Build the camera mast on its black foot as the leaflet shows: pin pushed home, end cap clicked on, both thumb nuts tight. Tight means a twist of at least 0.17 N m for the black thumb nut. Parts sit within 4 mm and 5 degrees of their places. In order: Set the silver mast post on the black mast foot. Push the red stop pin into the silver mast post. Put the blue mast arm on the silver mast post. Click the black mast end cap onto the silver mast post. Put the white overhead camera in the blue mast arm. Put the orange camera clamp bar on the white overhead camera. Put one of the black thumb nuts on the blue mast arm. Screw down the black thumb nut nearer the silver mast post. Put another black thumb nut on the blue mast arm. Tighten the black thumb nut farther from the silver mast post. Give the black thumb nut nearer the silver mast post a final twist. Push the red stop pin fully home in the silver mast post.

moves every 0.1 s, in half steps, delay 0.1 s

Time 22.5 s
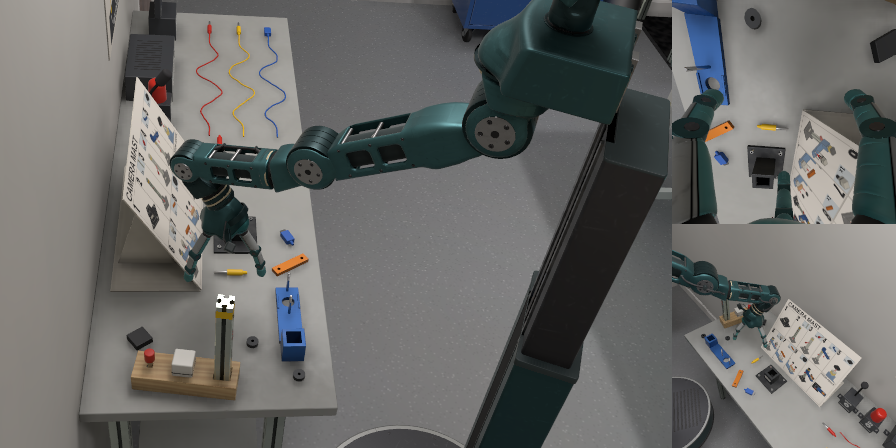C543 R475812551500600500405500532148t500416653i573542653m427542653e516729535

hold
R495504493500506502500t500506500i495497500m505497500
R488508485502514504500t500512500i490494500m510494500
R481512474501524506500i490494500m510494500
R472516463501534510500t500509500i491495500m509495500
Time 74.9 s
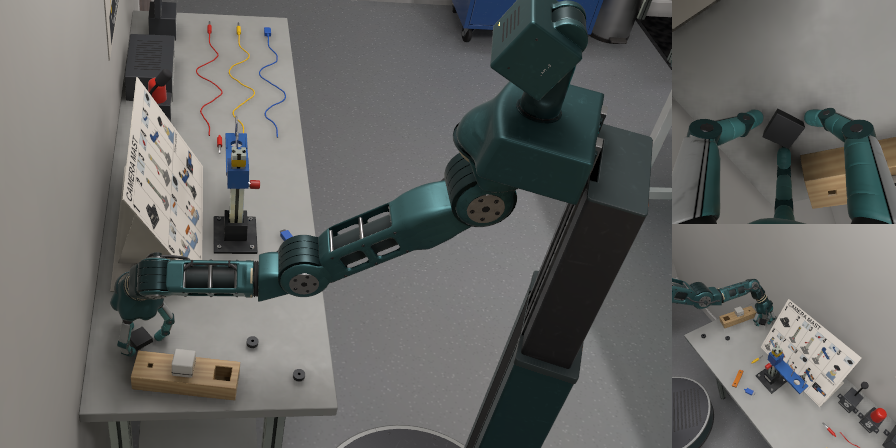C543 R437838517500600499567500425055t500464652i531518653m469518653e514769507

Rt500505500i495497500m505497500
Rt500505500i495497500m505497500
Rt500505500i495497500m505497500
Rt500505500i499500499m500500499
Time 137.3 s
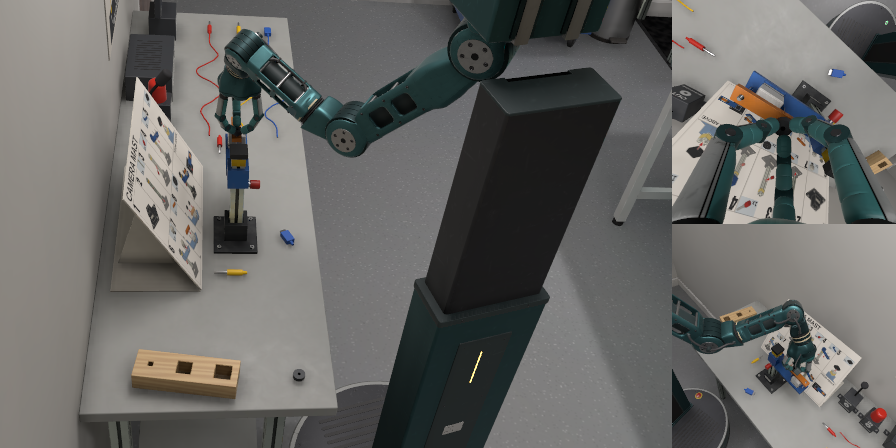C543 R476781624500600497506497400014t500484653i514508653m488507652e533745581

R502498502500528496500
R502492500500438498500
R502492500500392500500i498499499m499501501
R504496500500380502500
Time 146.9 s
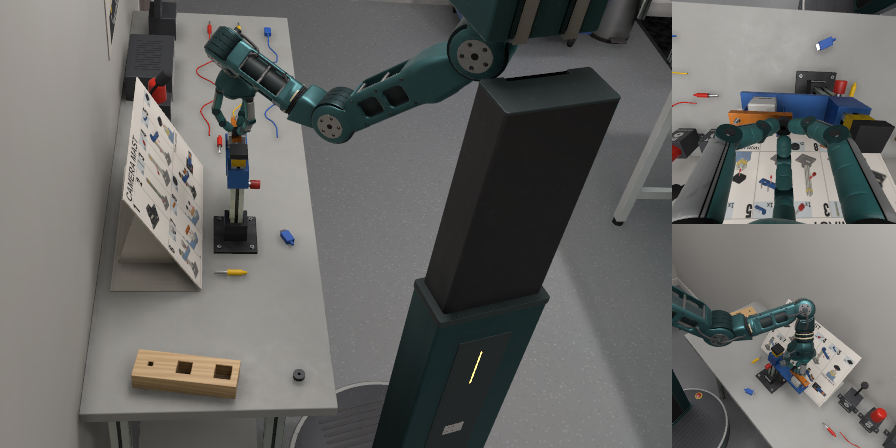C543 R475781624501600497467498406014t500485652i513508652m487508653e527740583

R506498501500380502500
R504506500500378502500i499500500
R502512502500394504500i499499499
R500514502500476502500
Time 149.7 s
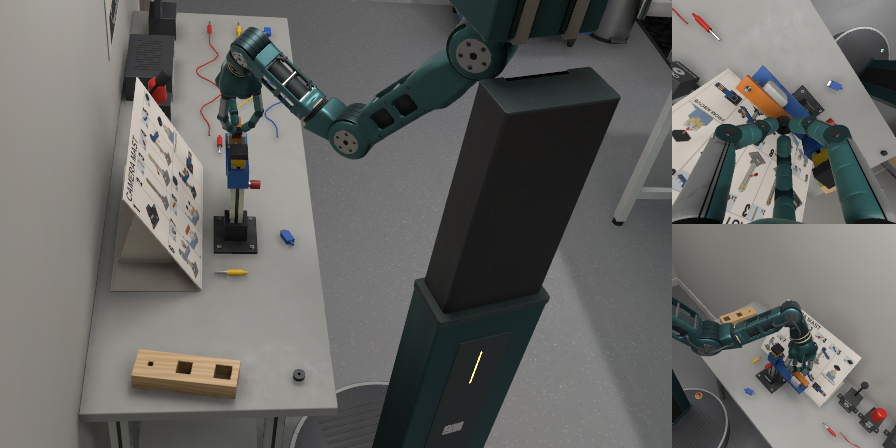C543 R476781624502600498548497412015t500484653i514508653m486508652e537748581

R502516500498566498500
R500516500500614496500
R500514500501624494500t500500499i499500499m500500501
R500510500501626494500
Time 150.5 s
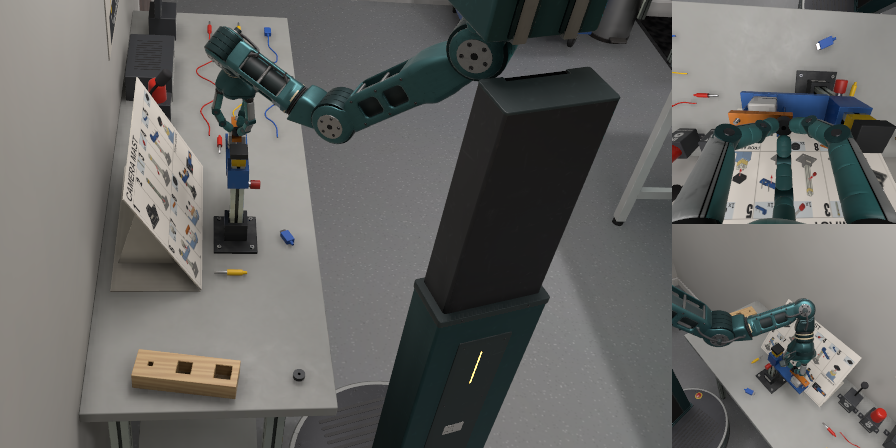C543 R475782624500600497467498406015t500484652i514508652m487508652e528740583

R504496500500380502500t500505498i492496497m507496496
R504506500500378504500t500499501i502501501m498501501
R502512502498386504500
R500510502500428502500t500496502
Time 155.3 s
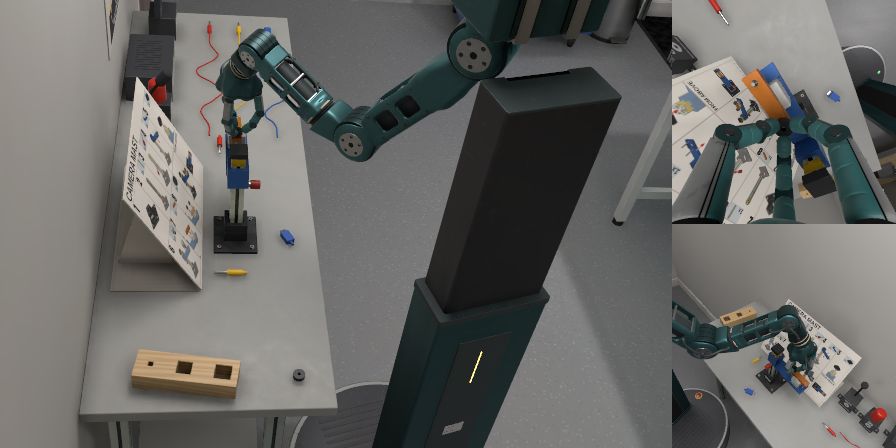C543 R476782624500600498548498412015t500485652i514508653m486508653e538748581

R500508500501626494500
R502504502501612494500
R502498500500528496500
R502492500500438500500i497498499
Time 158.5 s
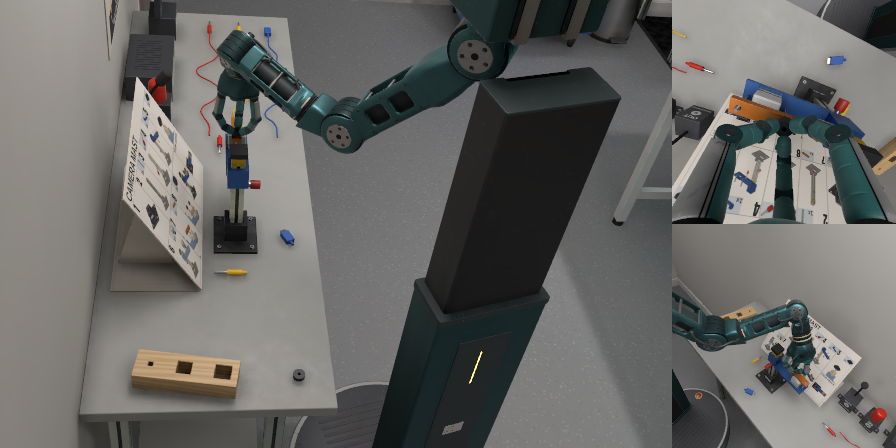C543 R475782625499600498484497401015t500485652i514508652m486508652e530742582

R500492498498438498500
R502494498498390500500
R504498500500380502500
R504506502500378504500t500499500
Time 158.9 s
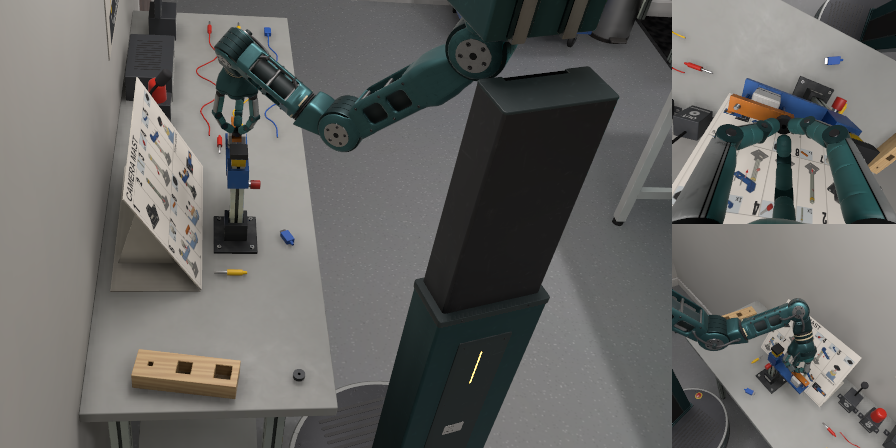C543 R475781624501600497505497400012t500485652i512507652m487507652e532744582

R502512502500394504500i501501500m499500500
R500516502500476502500t500499500
R502518500500566498500
R500518500500614496500i502501501
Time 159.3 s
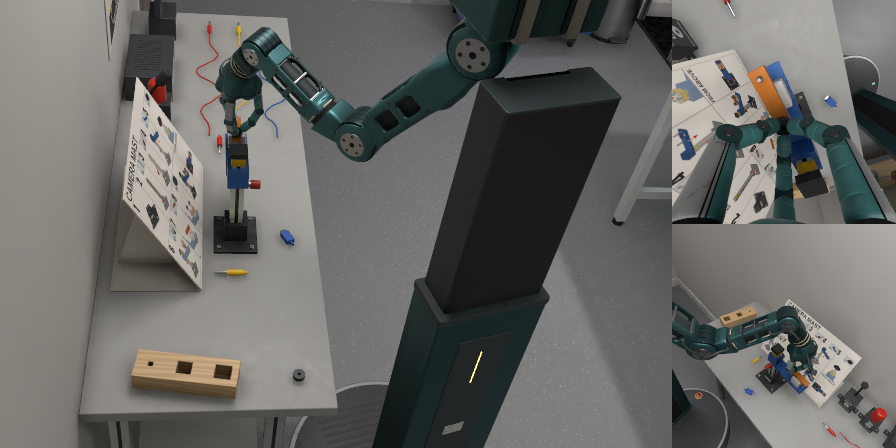C543 R476782624501600498562498422012t500485652i511507651m487507652e539749582

R500516500501624494500i503502501m499500501
R500512500501626494500i503502502
R500506500501610494500
R502500500500528496500i504502503m499501502
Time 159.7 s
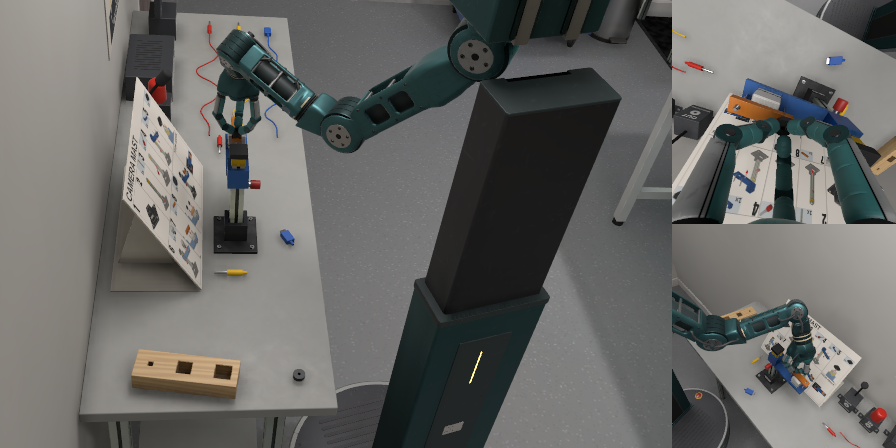C543 R476782624500600497484497401012t500485652i512507651m487507651e530742582

R502494500500438498500t500499501
R504494498500390500500t500500501
R504498500500380502500m501500499
R504506500500378504500t500501500i499500500
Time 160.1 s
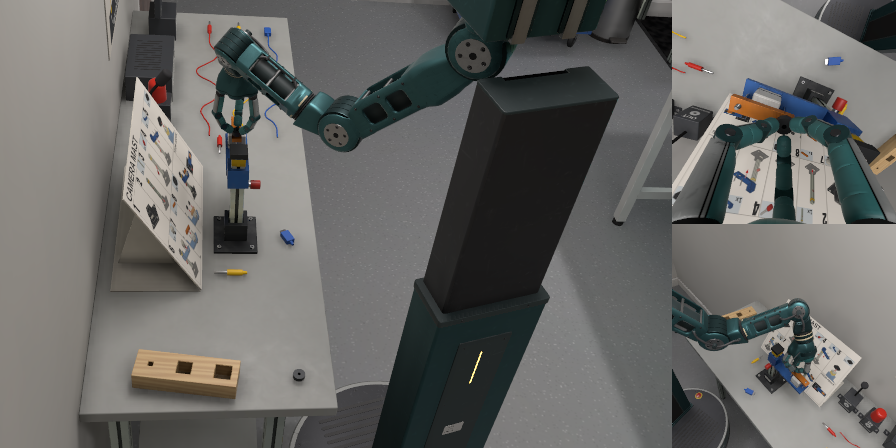C543 R475781624501600497506497400016t500484653i515509653m486508653e532744581

R502512502500394504500i498499499
R500516502500476502500
R502518500500566498500
R500516498500614496500
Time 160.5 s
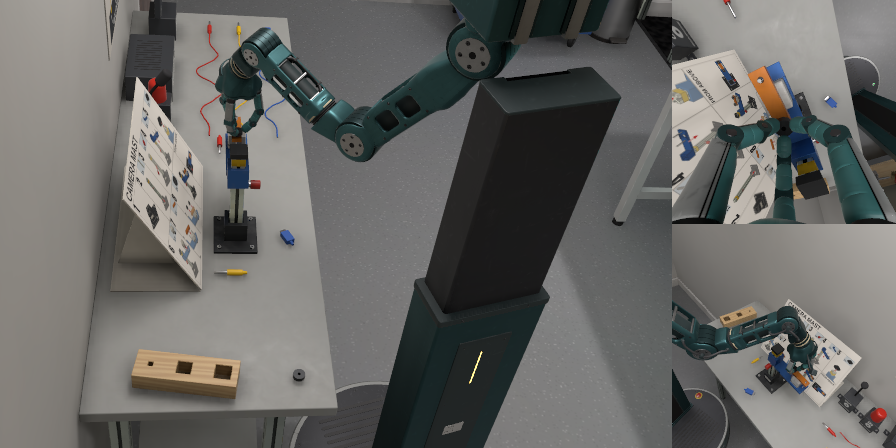C543 R476782625501600498562498422015t500485653i514508653m486508652e539749582

R500514498501626494500t500499500
R500510500501626494500i498499499m500500501
R502504500501610494500
R502498500500528496500
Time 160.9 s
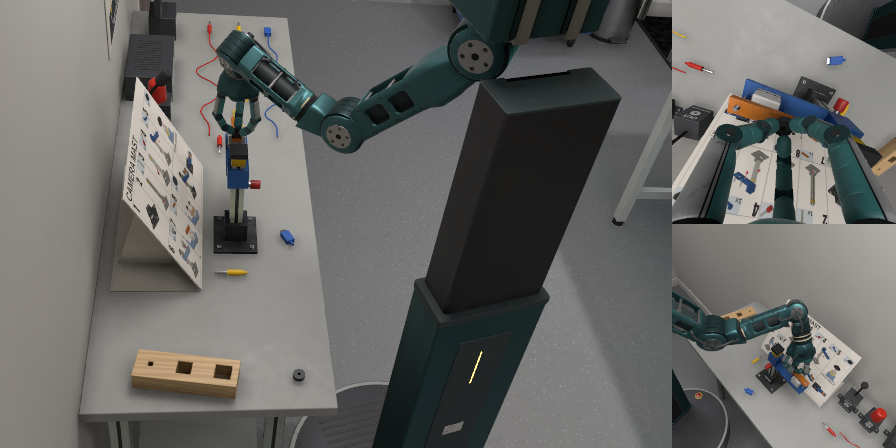C543 R475782624500600498484498401015t500484652i514508653m487508652e530742582

R502494500500438498500m500500501
R502494500500390502500i498499499
R504496500500380502500t500501499i498499499
R504506500500378502500t500501500
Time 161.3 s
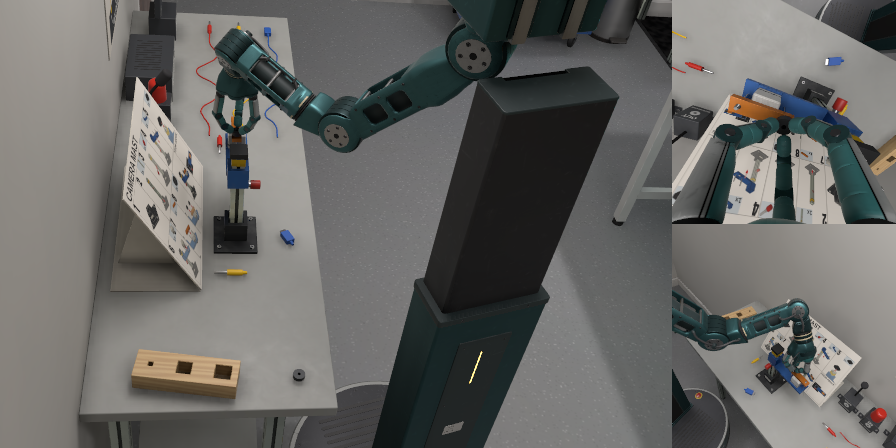C543 R475781624501600497506497400014t500484653i513508652m487508653e532744581

R502512502500394502500i501500500
R500516502500478502500
R500518500498566498500m500500499
R500516500498612496500t500499500i501501501
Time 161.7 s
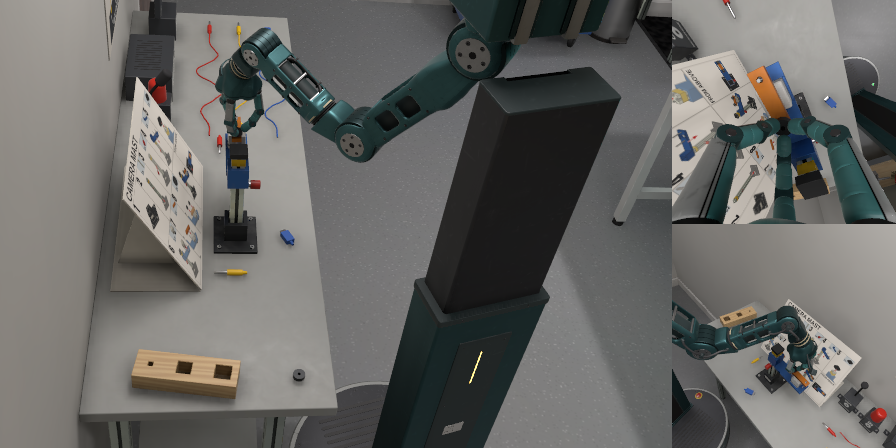C543 R476782624501600498562498421013t500486652i512507651m486508653e539749582

R500516500500624496500
R500512500501626494500i501501502
R500506500501610494500
R500500500500530496500t500499501i502501503
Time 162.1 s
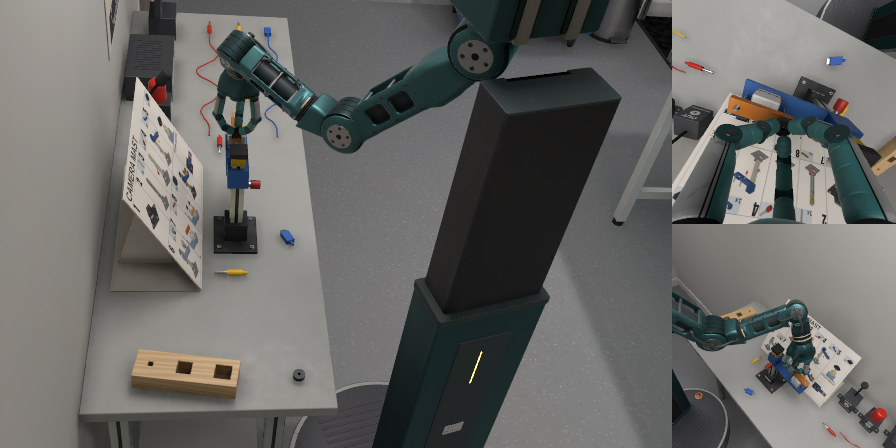C543 R476782624500600497484497401013t500485652i512507651m486508652e530742582

R500494500500440500500m501499500
R502496500500392502500t500499501
R506498501500382502500
R506506501500380502500
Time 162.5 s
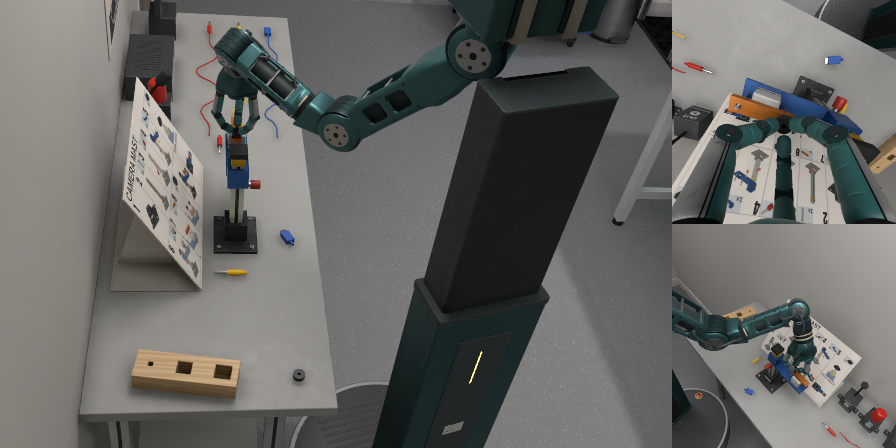C543 R475781624501600497505497400015t500484653i514508654m487508652e532744582

R502512502500396504500t500501499i499499499
R500516502500476502500
R502518500500564498500i498499498
R500516498500612496500m500500501
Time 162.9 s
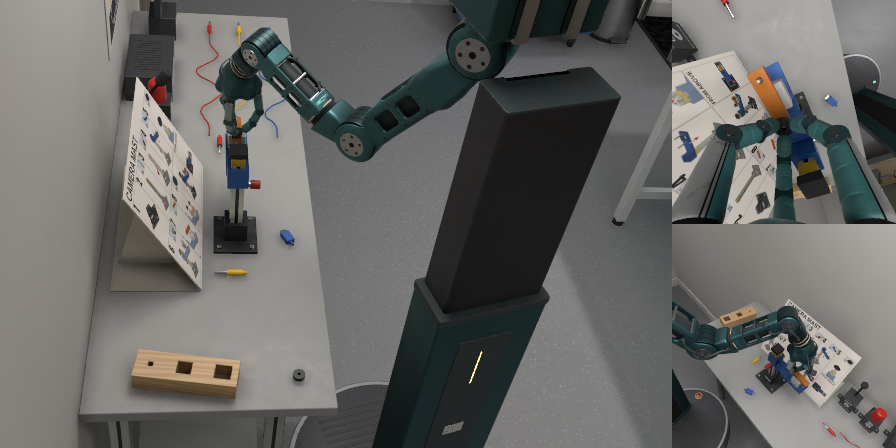C543 R476782624501600498561498420015t500484652i515508654m487508652e539749582

R500514498501624494500
R500510500501624494500t500501500
R502504500501616494500m499501501
R502492502503576494500i497498498
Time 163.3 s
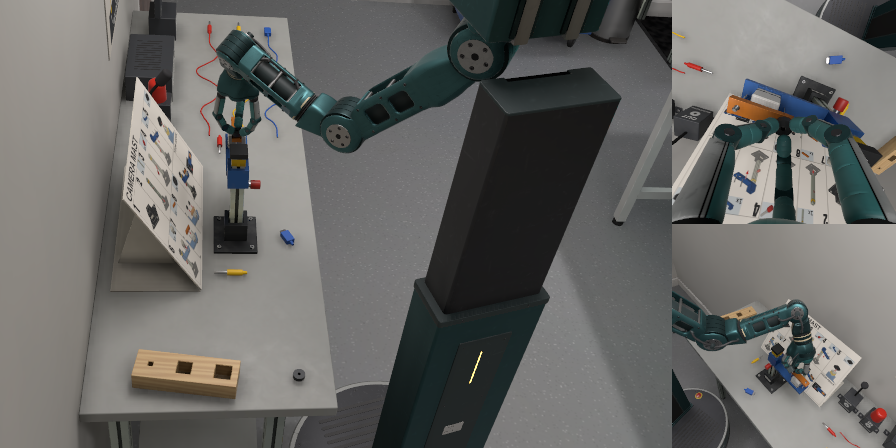C543 R475782624500600497483497401015t500484652i515508653m488507652e530742582

R502480502502532496500m499501501
R500482500
R502490498500502498500i500500501
Ri501501501
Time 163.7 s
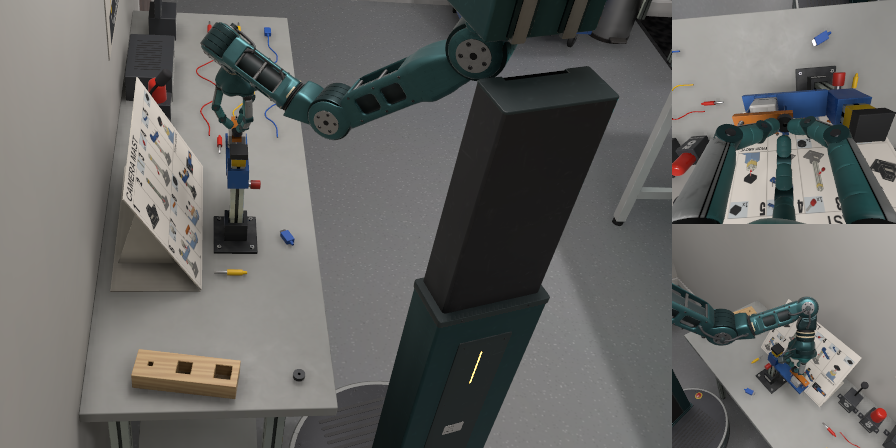C543 R475780625500600498452498412013t500485652i512507651m486508653e525738584

hold
R496500500t500497500i503502500m498501499
R484496496501502506500t500491500i508505500m493504499
R469490493503502512500t500486500i512507500m488507499
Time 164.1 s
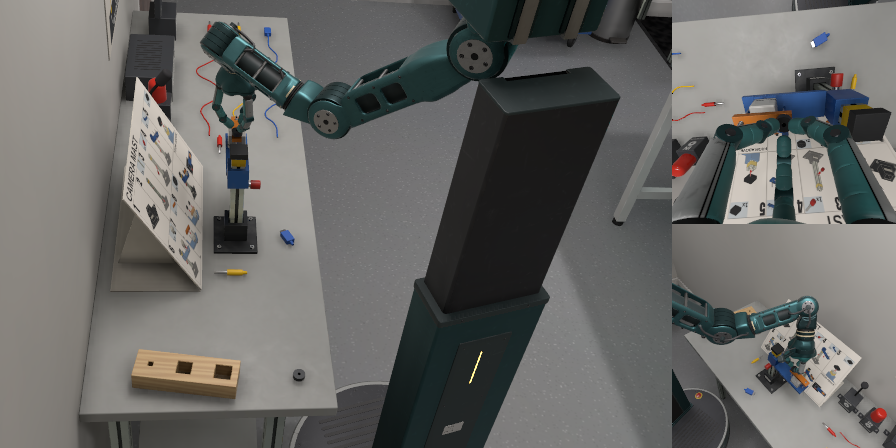C543 R476779624501600498452499412014t500485652i513508652m486508653e525737584

R451484485502502518500t500483500i515509500m485509500
R440482475504504523500t500485500i514508500m486508500
R433490452503508528500
R431500428502512532500m495503500
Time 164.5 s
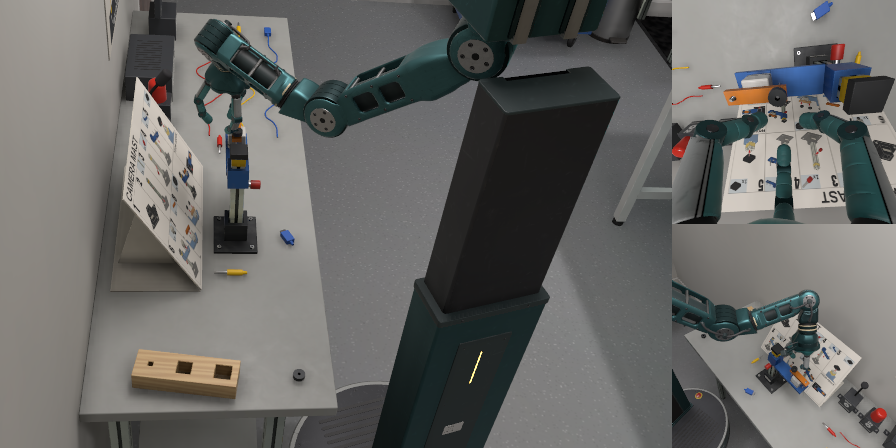C543 R466777621489599500450495413048t500467652i528516652m472516652e522736582

R440514407500516534500
R451524392496518536500
R468536386494522534500
R484542386493524531500
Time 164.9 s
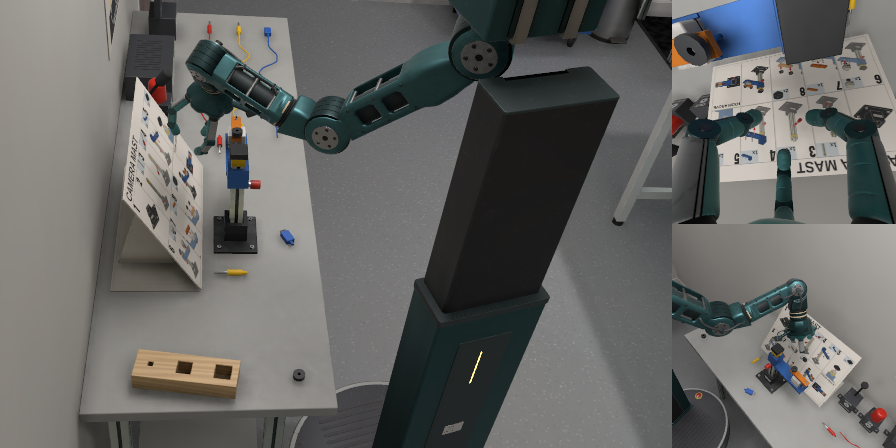C543 R452779603466594503444482419059t500462652i533519652m467519652e524740572

R500550387491526529500
R514556391489528525500
R530562395488530521500
R541566400484532518500
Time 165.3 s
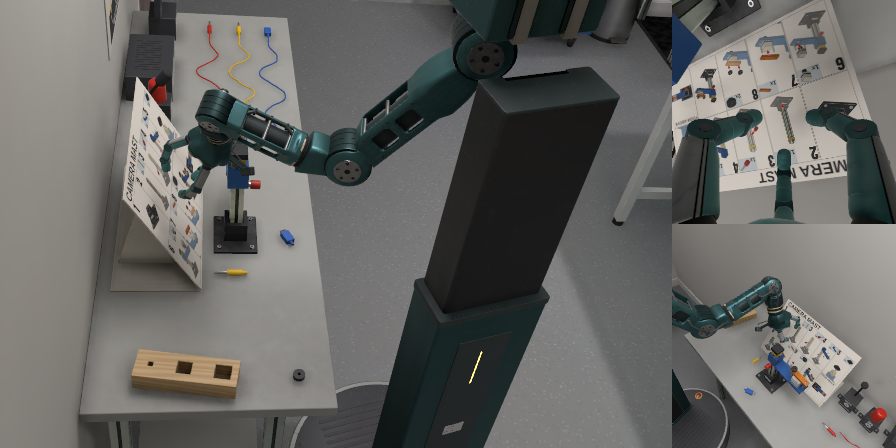C543 R451789579448585506435465432059t500462652i533519652m467519652e534749561

R548570407482536514500
R552570411481538508500
R556568412479538504500
R558566412478540500500
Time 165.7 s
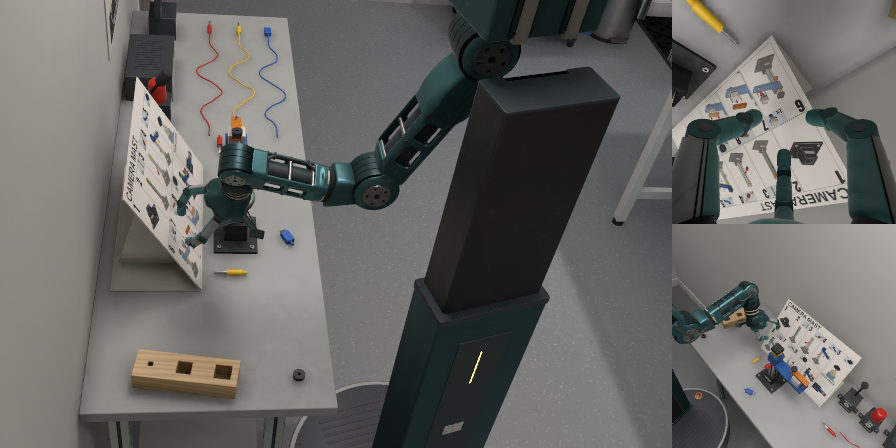C543 R461803559441580511425451455059t500462652i533519652m467519652e546756554

R564562412478542496500
R568554413479542494500
R574546414477544489500
R578540414475546487500
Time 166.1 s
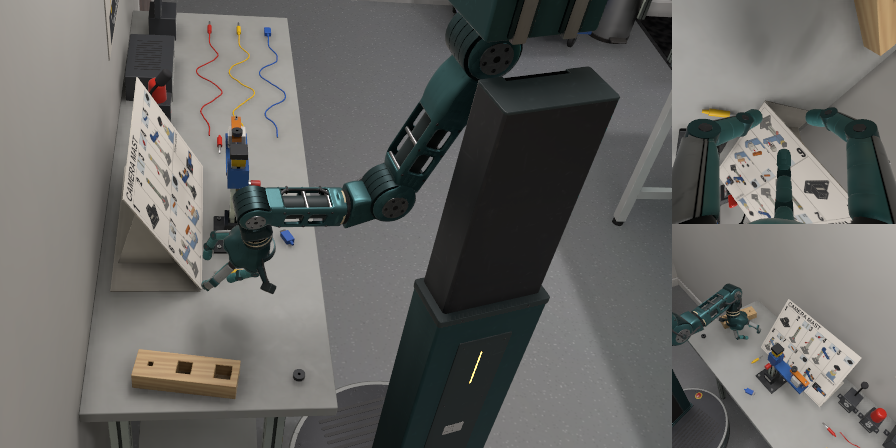C543 R474816541447583516415448487059t500462652i533519652m467519652e553758549

R582532414476548483500
R586524415476548479500
R588518417474550477500
R589512421473552475500
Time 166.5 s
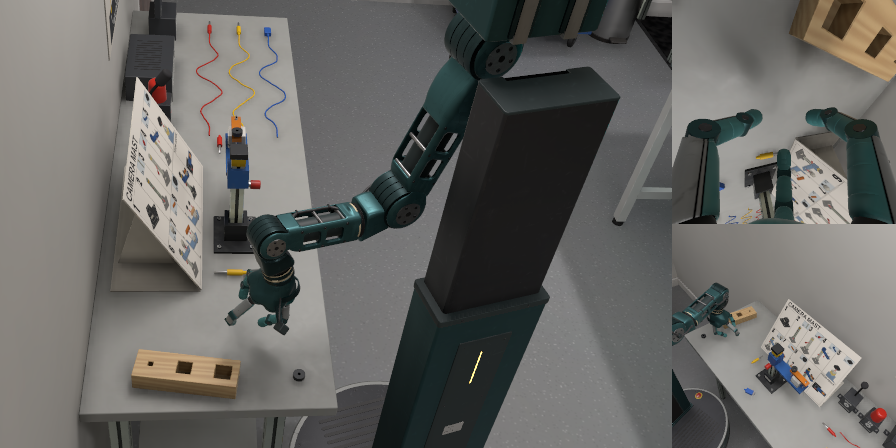C543 R492823523462591518412459525059t500462652i533519652m467519652e557759546

R582508429473554475500
R573508438475552475500
R556508452476546477500
R540508466480540480500
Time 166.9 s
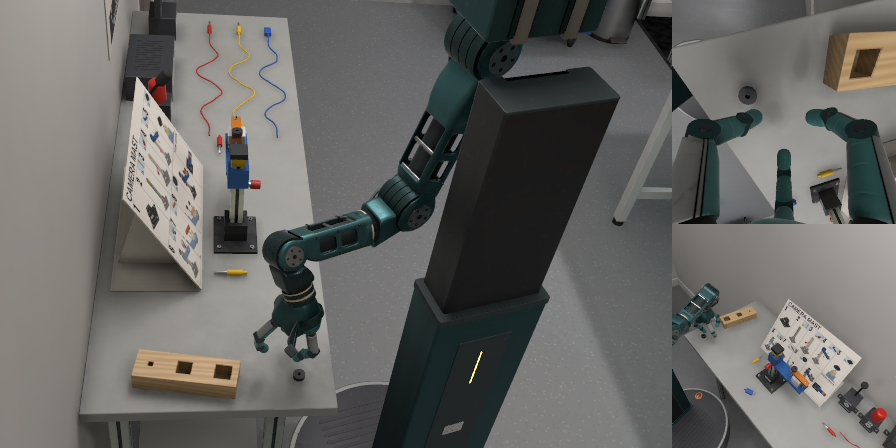C543 R510826507485598511424481562059t500462652i533519652m467519652e562760546

R524508479484532484500
R516510486487524489500
R507514493493514493500
R502518498
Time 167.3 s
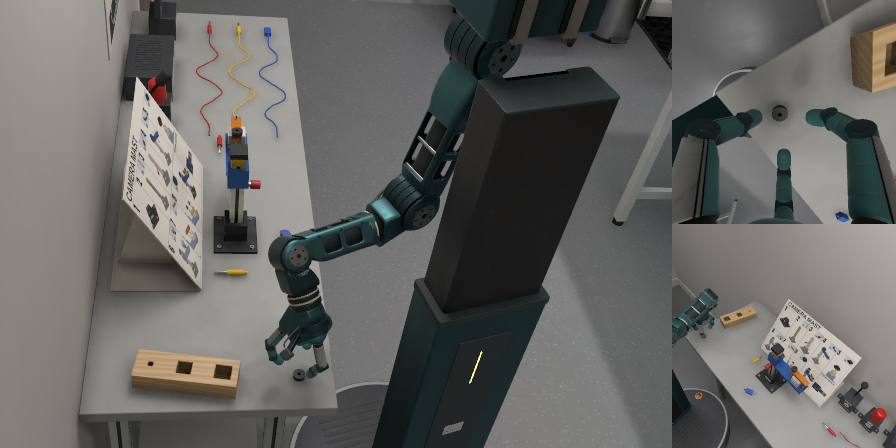C543 R517828501498600502440498580059t500462652i533519652m467519652e564761548

R500512500
hold
hold
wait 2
R500510498498500500500t500505500i496498500m503498500
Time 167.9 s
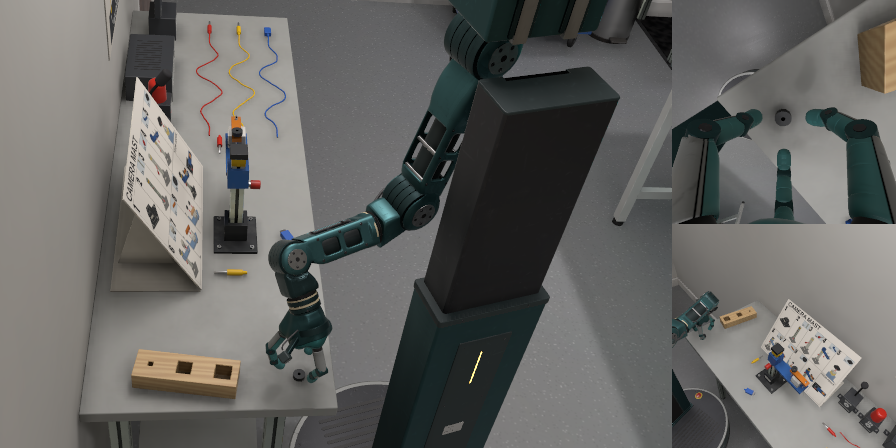C543 R518830501500600500442499581059t500462652i533519652m467519652e564761548

R500522496
R500532496
R498534498t500505500i497498500m503498500
R498526500i497498500m503498500
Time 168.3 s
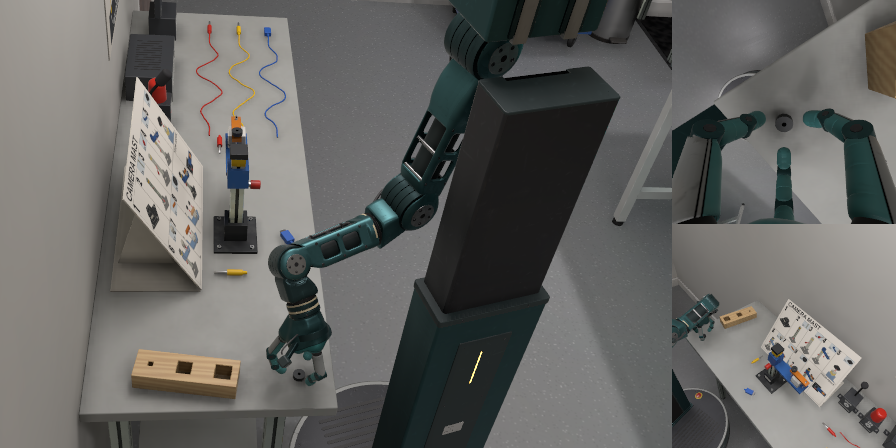C543 R518834501500600500442500581051t500467652i529517652m470517652e563761548

R500516500t500505500i497498500
R502508500t500505500i497498500m503498500
Ri497498500m503498500
Rt500504500i497498500
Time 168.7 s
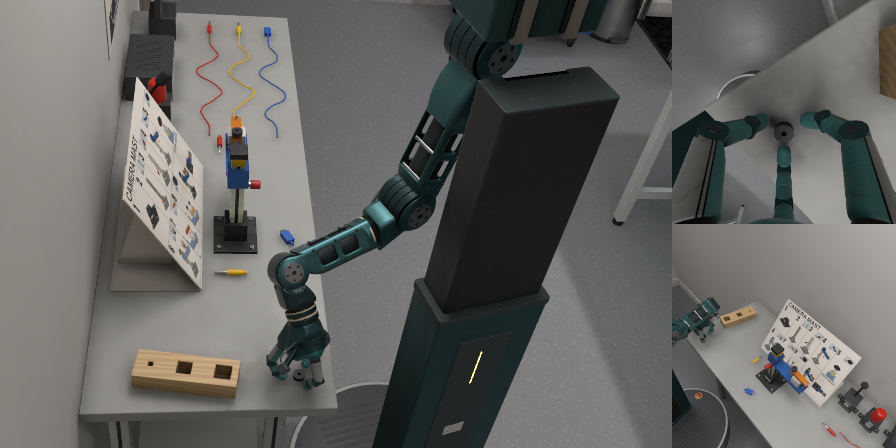C543 R518838500500600500442500581043t500472652i526515652m473516652e562760547

R500500500t500504500i497498500m503498500
Rt500504500i497498500m503498500
Rt500504500i497498500
Rt500504500i497498500m503498500
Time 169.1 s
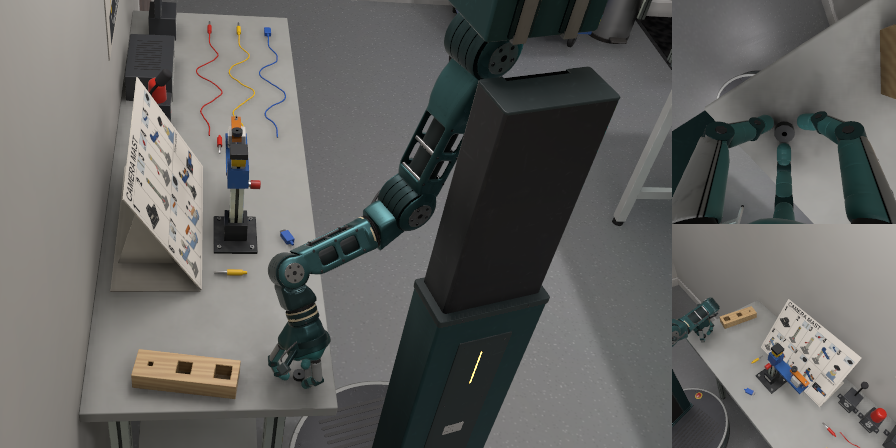C543 R518839500500600500442500581034t500477652i523513652m476514652e562760547

Rt500504500i497498500m503498500
Rt500504500i497498500
Rt500504500i497498500m503498500
Rt500504500i497498500m503498500
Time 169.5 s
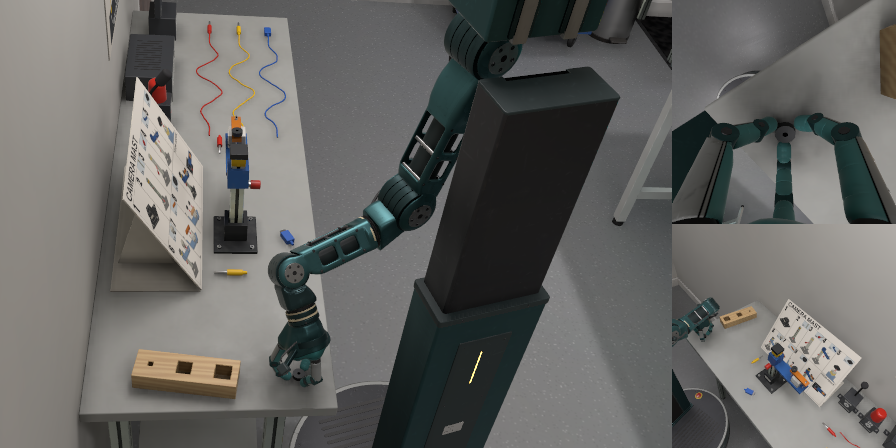C543 R518839500500600500442500581026t500482652i519511652m480512652e562760547

Rt500504500i497498500
Rt500501500i497498500m503498500
Rt500502499i497498499m503498499
Rt500506497i493496497m507496497
Rt500509495i490494494m510494494
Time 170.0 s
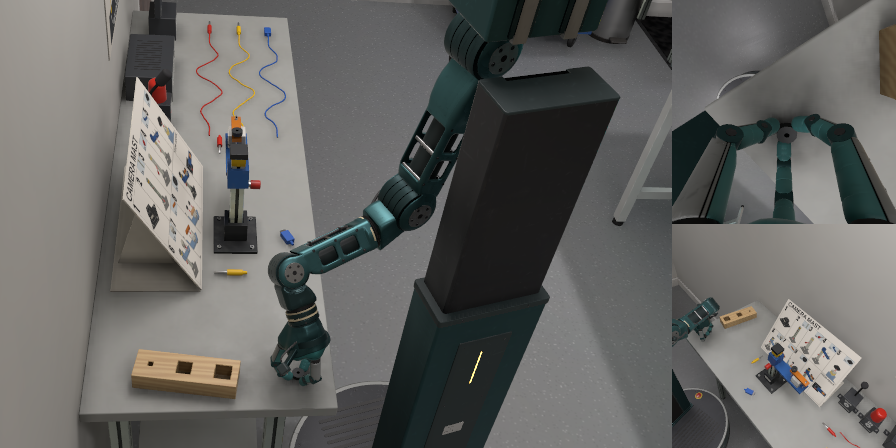C543 R518838500500600500442500581021t500485653i517510653m482511652e562760547

Rt500508496m510494495
hold
hold
hold
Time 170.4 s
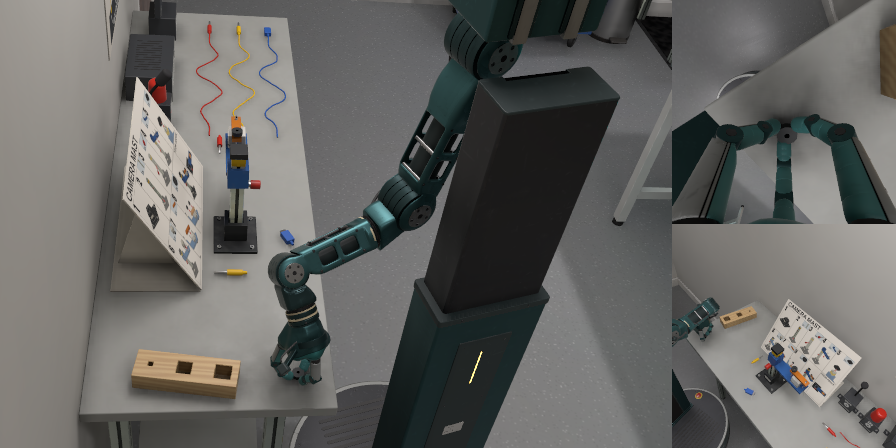C543 R518839500500600500442500581018t500486652i516509651m482510652e562760547

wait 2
R500482500
R498464502500502500500
R489450513500512500500
R477442526500524498500
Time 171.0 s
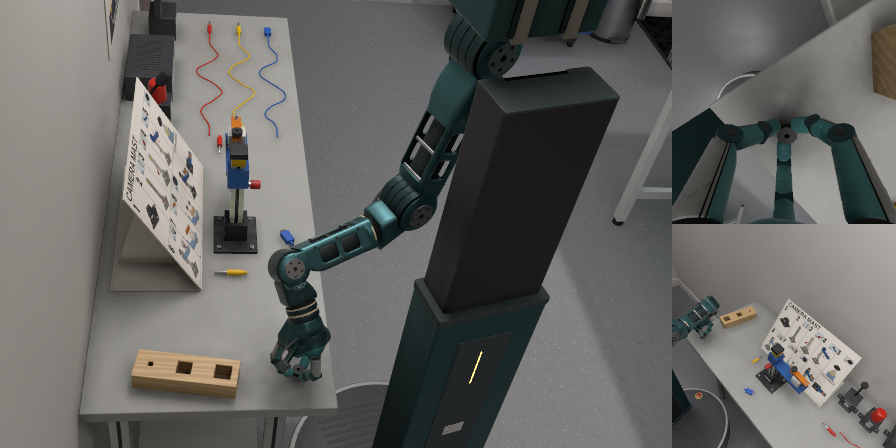C543 R518835500500600499442500581018t500486652i516509651m482510652e563761548

R459436544500532498500
R445436560500534498500
R436436571500534498500
R431438577500534498500
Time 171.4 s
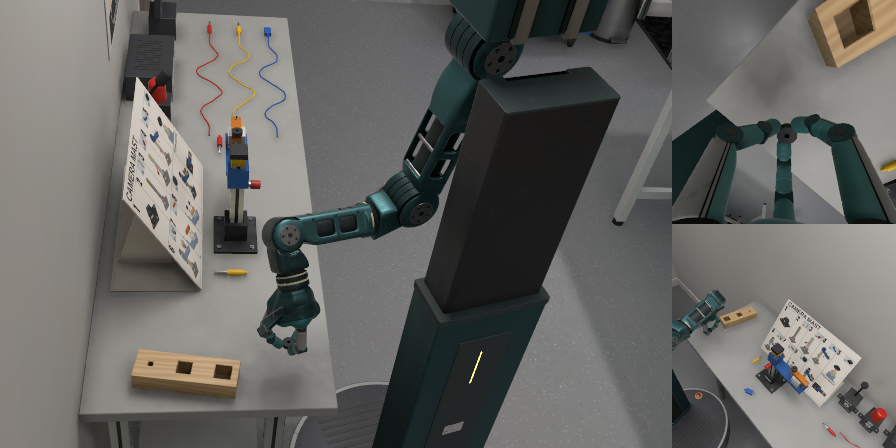C543 R510822509501600499460501592018t500486652i516509651m482510652e563761551

R429440583500532498500
R428442585500530500500
R428444587502530500500
R430446587502530498500
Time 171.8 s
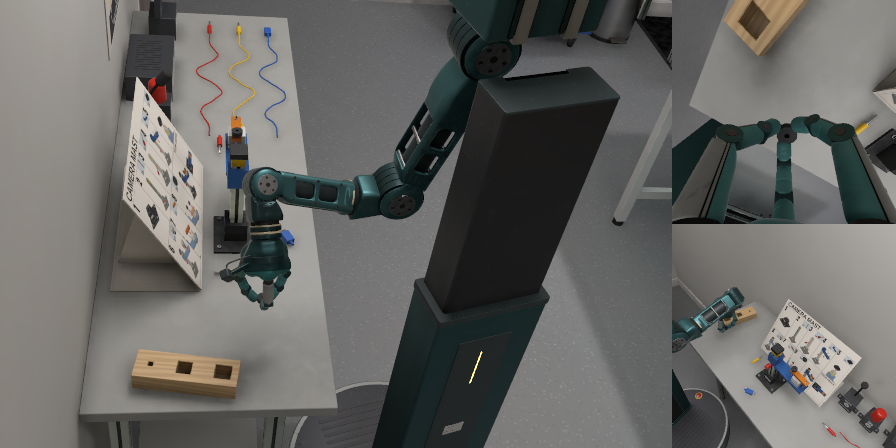C543 R495809526501600498482502598018t500486652i516509651m482510652e556760554

R432446589502530498500
R434448591502528498500
R435448594502528500500
R439448594500528500500
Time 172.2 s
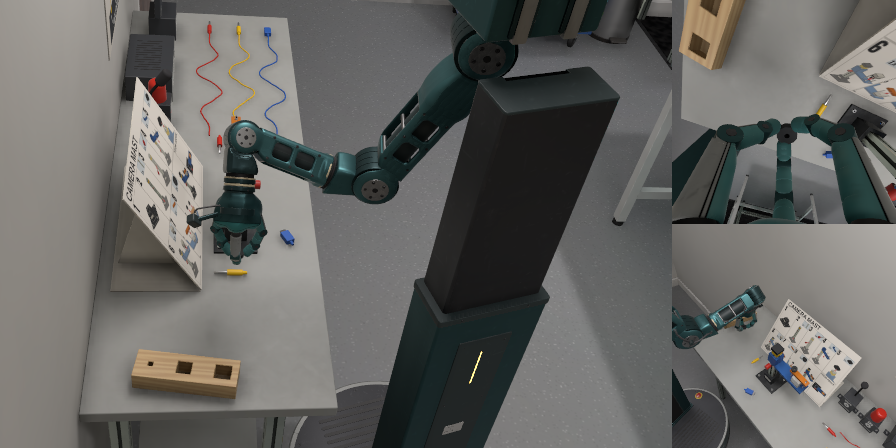C543 R481798545502600498504502600018t500486652i516509651m482510652e545755560

R443448598500528498500
R447450601502528498500
R454452604502528498500
R462452609502528500500
